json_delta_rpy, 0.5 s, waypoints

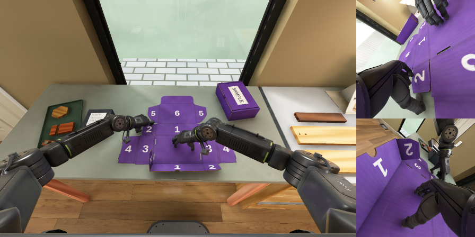R 457 -26 874, 1 1 -100, 25 97 1, 68, tips 12 -1 105, 17 78 106, 3 81 105, -10 81 102, -23 81 90. L 573 168 861, 25 -1 -97, -50 85 -14, 28, tips 12 -11 90, 13 -67 91, 6 -37 62, -8 -33 55, -18 -33 50. Base. Head 0 52. Camera 124 1 1520, 62 0 -79, 0 -100 0

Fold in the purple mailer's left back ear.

{"right": {"position": {"x": -0.8, "y": -1.6, "z": -11.6}, "rotation": {"roll": -0.6, "pitch": 0.2, "yaw": 0.0}, "grip": 0.86, "thumb": {"thumb_x": -0.1, "thumb_y": -0.5, "thumb_z": 0.0}, "index": {"index_x": 0.2, "index_y": 2.0, "index_z": -0.2}, "middle": {"middle_x": 0.1, "middle_y": -1.3, "middle_z": 0.3}, "ring": {"ring_x": 0.0, "ring_y": -0.2, "ring_z": 0.0}, "little": {"little_x": 0.4, "little_y": 1.4, "little_z": 0.1}}, "left": {"position": {"x": 0.9, "y": -9.6, "z": 0.6}, "rotation": {"roll": -0.1, "pitch": 0.1, "yaw": 0.0}, "grip": 0.36, "thumb": {"thumb_x": 3.3, "thumb_y": 0.1, "thumb_z": 0.2}, "index": {"index_x": -0.2, "index_y": 0.3, "index_z": 0.0}, "middle": {"middle_x": 0.0, "middle_y": 0.0, "middle_z": -0.3}, "little": {"little_x": 0.2, "little_y": 0.0, "little_z": 0.1}}}
